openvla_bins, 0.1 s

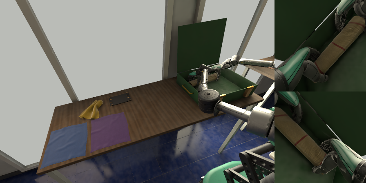R 660 -128 1132, 7 76 65, -55 -51 66, 76, tips 15 1 125, 21 93 126, 4 92 125, -13 92 122, -28 92 108. L 488 -74 1088, 8 76 65, 7 64 -76, 75, tips 15 -2 125, 21 -92 126, 4 -92 125, -13 -92 122, -27 -91 108. Base. Camera 700, -8 -77 -63

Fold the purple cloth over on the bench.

128 128 128 128 128 128 209 128 128 128 128 128 128 128 128 128 128 128 128 128 128 128 128 128 128 128 128 128 208 128 128 128 128 128 128 128 128 128 128 128 128 128 128 128 128 128 128
